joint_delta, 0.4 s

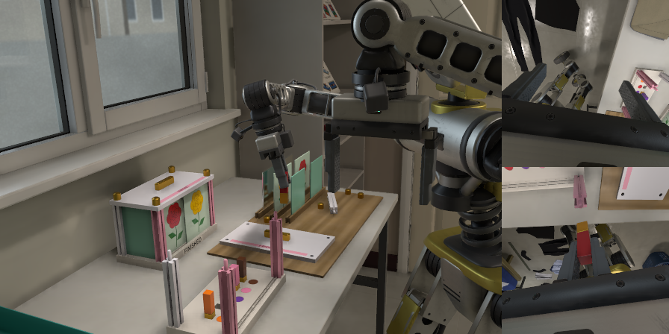R joints 97 55 -83 113 -66 100 91, 348 -194 272, -23 12 -97, -47 -88 0, 17. L joints 134 59 -102 100 -63 112 -92, 379 301 413, 0 0 -100, 71 -71 0, 110. Torso joints 402. Base. Camera 686 859 626, -23 -93 -28, -97 25 -4

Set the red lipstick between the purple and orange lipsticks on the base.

R479358478291449482468483 L498503499505498496501500 T503
